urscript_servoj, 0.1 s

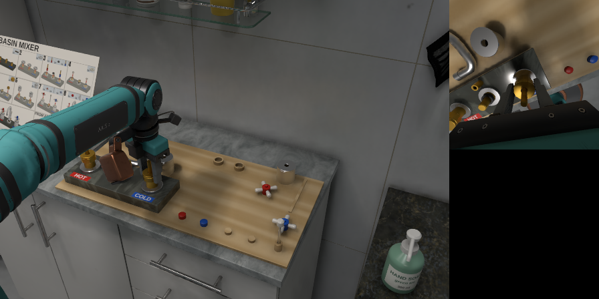R joints 8 -12 114 0 77 -159, 529 -62 80, 0 0 -100, -48 -88 0, 39. Base. Camera -285 -425 779, 80 17 -58, 20 -98 -1
servoj([0.1322, -0.2023, 1.9943, 0.0000, 1.3444, -2.7782])
rq_move(164)
set_base([0.000, 0.000, 0.0000])

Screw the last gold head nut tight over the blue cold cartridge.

servoj([0.1332, -0.2017, 1.9940, -0.0004, 1.3453, -2.5784])
rq_move(187)
set_base([0.000, 0.000, 0.0001])
